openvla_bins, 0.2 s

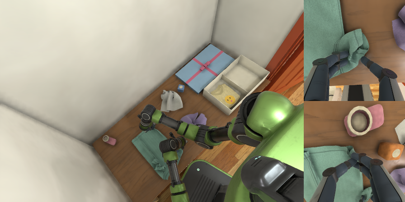R -4 184 1275, 29 29 91, 69 -72 1, 0, tips 0 -2 143, 12 1 146, -12 0 145. L 181 304 1212, 15 43 89, 84 -53 12, 30, tips 0 24 145, 12 -22 146, -12 -23 146. Base. Camera 1257, -15 -43 -89

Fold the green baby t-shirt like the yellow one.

128 128 128 128 128 128 0 128 128 128 128 128 128 128 128 128 128 129 130 128 128 128 60 128 128 128 128 128 128 128 128 128 128 128 128
